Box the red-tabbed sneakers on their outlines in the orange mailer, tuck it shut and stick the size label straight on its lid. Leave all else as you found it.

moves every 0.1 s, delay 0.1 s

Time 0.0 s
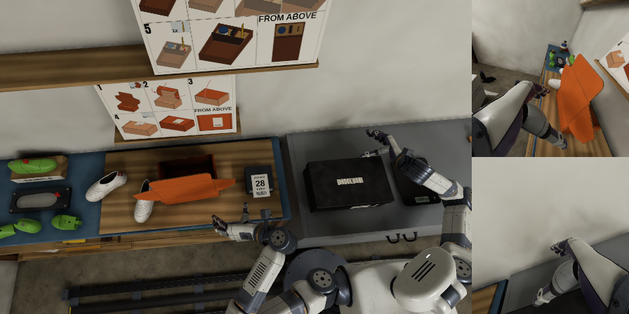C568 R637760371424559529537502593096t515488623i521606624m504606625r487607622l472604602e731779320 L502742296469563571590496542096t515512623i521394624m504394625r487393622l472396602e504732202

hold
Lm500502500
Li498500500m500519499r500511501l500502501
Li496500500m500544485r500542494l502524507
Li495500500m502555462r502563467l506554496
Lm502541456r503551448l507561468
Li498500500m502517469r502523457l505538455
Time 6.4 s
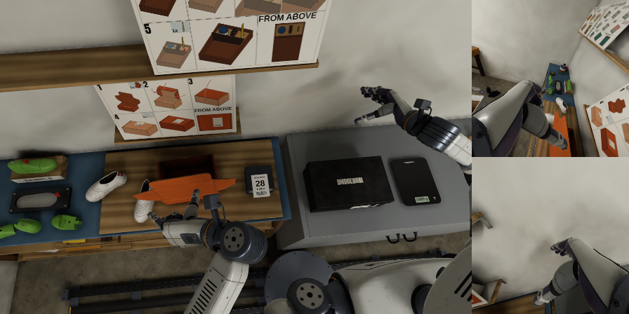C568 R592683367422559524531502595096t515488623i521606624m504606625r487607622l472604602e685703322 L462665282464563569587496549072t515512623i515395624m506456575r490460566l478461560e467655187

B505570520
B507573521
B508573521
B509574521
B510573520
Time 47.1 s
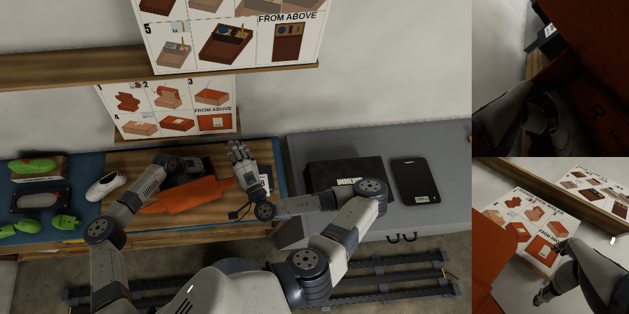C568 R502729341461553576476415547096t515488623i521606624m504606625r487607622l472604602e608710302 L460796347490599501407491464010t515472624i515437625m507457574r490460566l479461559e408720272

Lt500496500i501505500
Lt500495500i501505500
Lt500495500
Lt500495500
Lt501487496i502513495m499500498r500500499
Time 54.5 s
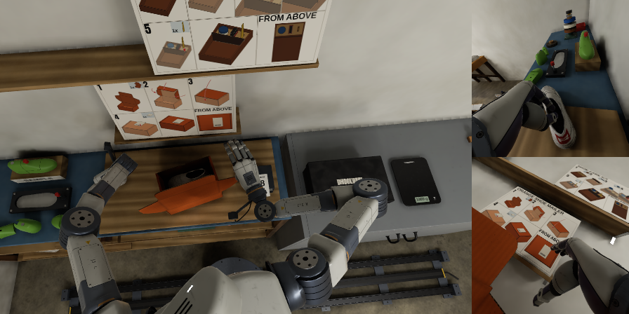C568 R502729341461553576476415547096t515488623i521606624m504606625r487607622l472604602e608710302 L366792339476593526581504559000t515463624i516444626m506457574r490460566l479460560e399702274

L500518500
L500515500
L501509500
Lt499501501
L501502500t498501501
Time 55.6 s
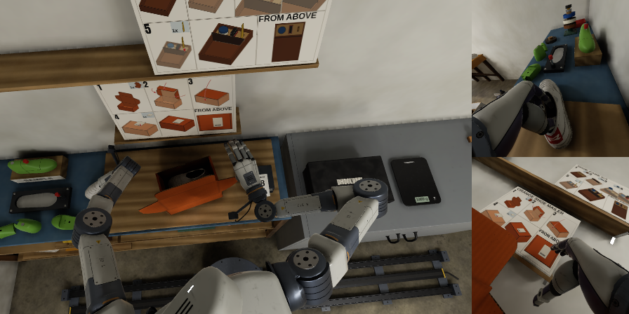C568 R502729341461553576477415547096t515488623i521606624m504606625r487607622l472604602e608710302 L366797339475593526580505559012t514473624i517434623m507457574r490460566l479460560e402707275

L499504499501500500500t500538497i497462497
Lt502537497i497460497
Lt503536497i496458497
Lt505534497i496457497
Lt505533498i495456496
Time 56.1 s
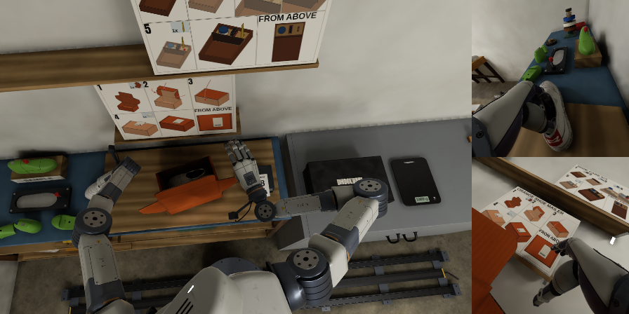C568 R502729341461553576477415547096t515488623i521606624m504606625r487607622l472604602e608710302 L366797339474593526581507559013t514473623i517434623m506457574r490460566l479460560e403707275

Lt506533498i495455495m499500500
Lt506531498i495456494
Lt506531499i495456494
Li495457493
Li495458492
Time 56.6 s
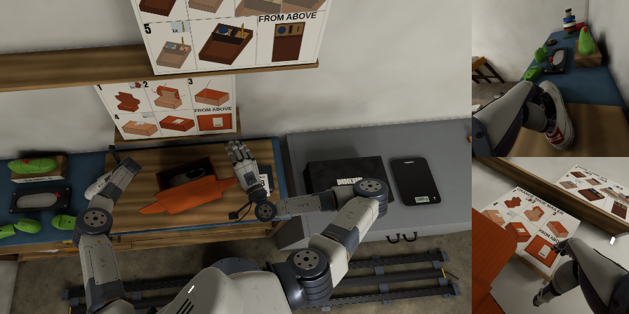C568 R502729341461553576477415547096t515488623i521606624m504606625r487607622l472604602e608710302 L366797339474593526581507559013t518468622i516426626m506456575r490460566l479460560e403707275

Li495461491
Li496462491
Li496463491
Li496463492m501499500
Li496463492
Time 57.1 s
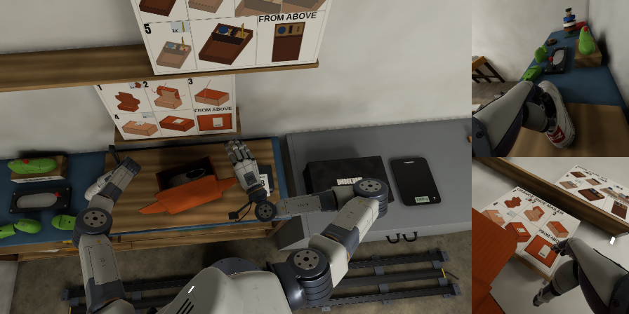C568 R502729341461553576477415547096t515488623i521606624m504606625r487607622l472604602e608710302 L366797339474593526581507559012t519468622i515425626m506457574r490460566l479460560e403707275

Li497463492
hold
Li498464492m500500501
Li498463493
Li498463493
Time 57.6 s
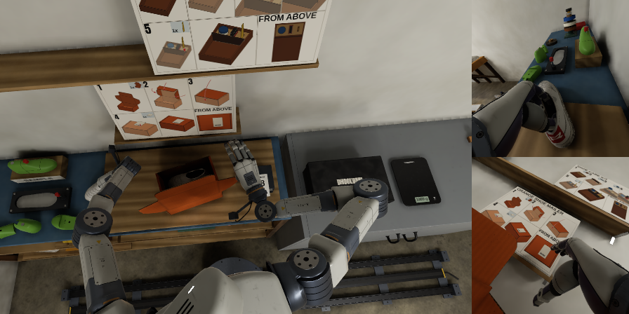C568 R502729341461553576477415547096t515488623i521606624m504606625r487607622l472604602e608710302 L366797339474593525580507559012t519468622i515426626m506457574r490460566l479460560e403707275

Li498462493
hold
Li499462493
Lt502534499
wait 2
Lt501535500
Lt501535500
Li499461493
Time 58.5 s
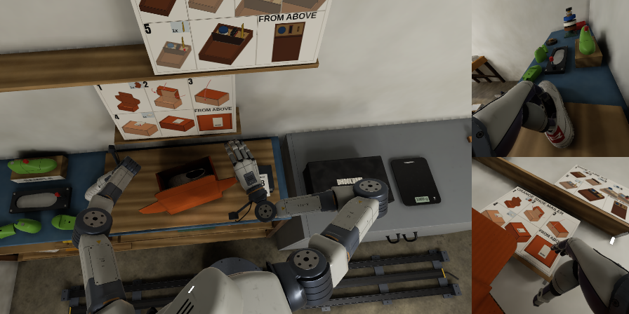C568 R502729341461553576477415547096t515488623i521606624m504606625r487607622l472604602e608710302 L366797339474593525580506559011t519467621i516426626m506457574r490460566l479460560e403707275

Lm499499501
Lt501535500
hold
Lt500535500
hold
L499505500m500499500
Li497462493
hold
Li497463492
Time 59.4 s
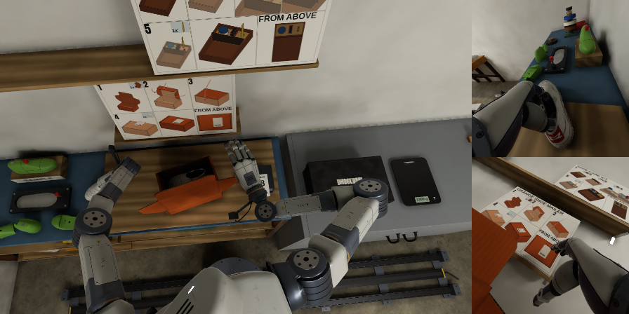C568 R502729341461553576477415547096t515488623i521606624m504606625r487607622l472604602e608710302 L366797339474593525580506559011t518467621i516425626m506456574r490460566l479460560e403707275

Lt500536501m500500501
Li497465492
hold
Lt500535500
hold
hold
Li496463493
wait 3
Lm500499500
hold
hold
L499504501
L499498501
L499491501
L499484501i497463493
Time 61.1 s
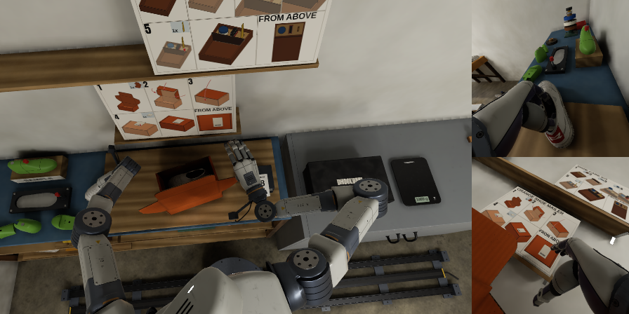C568 R502729341461553576476415547096t515488623i521606624m504606625r487607622l472604602e608710302 L366796339475593526580505559011t518467620i515426626m506456574r490460566l479460560e401706275

L499480500i498463493m500500501
L501482500i499463493
L500486500
L500493500
Li500463493
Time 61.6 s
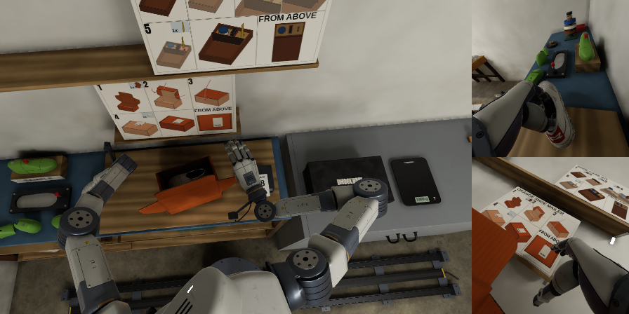C568 R502729341461553576476415547096t515488623i521606624m504606625r487607622l472604602e608710302 L366789339475593527581505559011t518467620i515426626m506456575r490460566l479460560e397699274

hold
Li500462493
hold
hold
Li500461493
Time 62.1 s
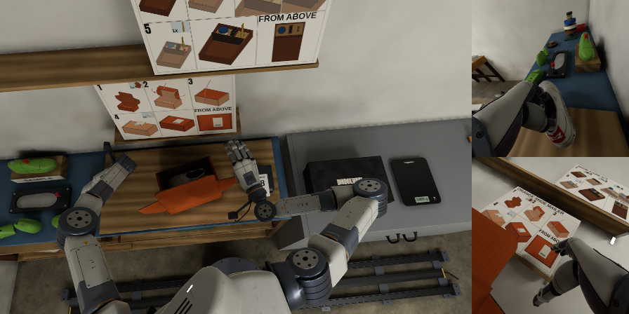C568 R502729341461553576476415547096t515488623i521606624m504606625r487607622l472604602e608710302 L366789339475593527580505559011t519467621i516426626m506456575r490460566l479460560e397699274

hold
Lm500500499
hold
hold
Li500460493
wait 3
L500499500
Li500462492
hold
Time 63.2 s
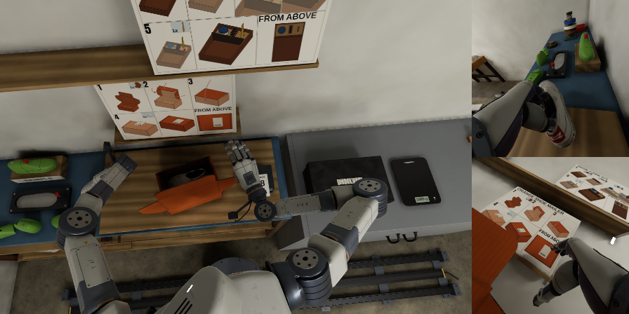C568 R502729341461553576476415547096t515488623i521606624m504606625r487607622l472604602e608710302 L366789339475593527581505559011t519467620i516425626m506456574r490460566l479460560e397699274

hold
Li499462493
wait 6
Li500463493
hold
hold
hold
hold
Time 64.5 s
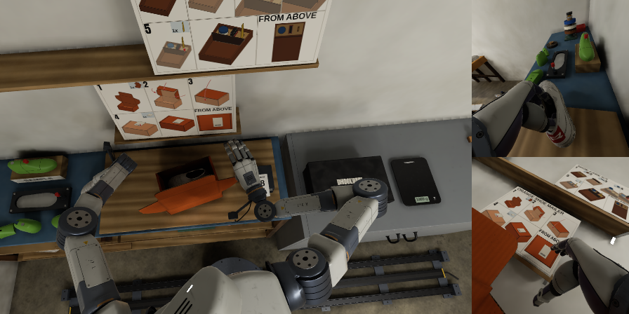C568 R502729341461553576476415547096t515488623i521606624m504606625r487607622l472604602e608710302 L366789339475593527580505559011t519467620i516425626m506456574r490460566l479460560e397699274

hold
hold
hold
hold
Li500464493
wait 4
Li499462493
hold
hold
Li499461493
Lt499534500
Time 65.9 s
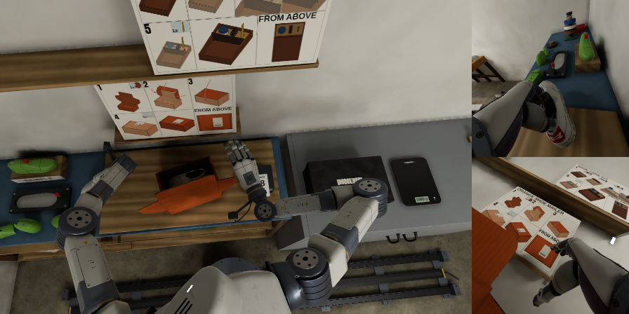C568 R502729341461553576476415547096t515488623i521606624m504606625r487607622l472604602e608710302 L366789339475593527580505559011t519467621i516426626m506456574r490460566l479460560e397699274

hold
Li499461493
hold
hold
hold
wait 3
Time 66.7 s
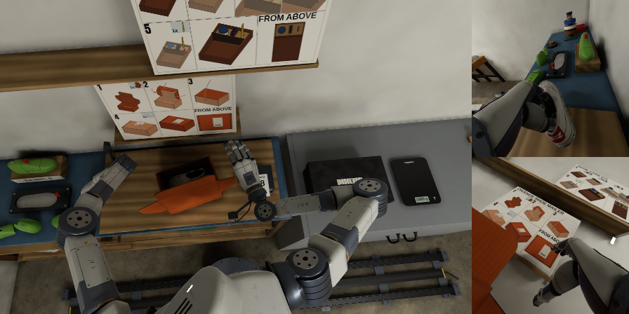C568 R502729341461553576476415547096t515488623i521606624m504606625r487607622l472604602e608710302 L366789339475593527580505559012t519467620i515425626m506456574r490460566l479460560e397699274

hold
hold
hold
hold
Li500463493
hold
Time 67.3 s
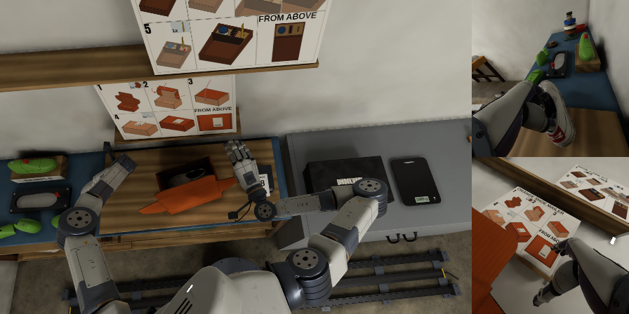C568 R502729341461553576476415547096t515488623i521606624m504606625r487607622l472604602e608710302 L366789339475593527580505559012t519467620i515425626m506456574r490460566l479460560e397699274

L501497497503495499500
L503493493506488498500
L505489490508481496500
L507487488509476495500
L509486488509474495500
